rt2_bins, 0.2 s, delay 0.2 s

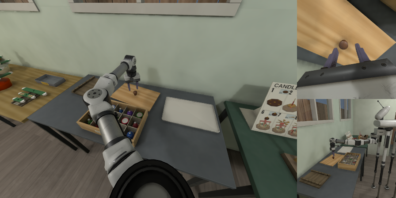R 872 176 88, -1 1 -100, -41 91 2, 52. Base. Camera 252 6 582, 71 5 -70, 8 -100 0

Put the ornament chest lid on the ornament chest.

0 128 128 127 128 128 128 126 128 128 128
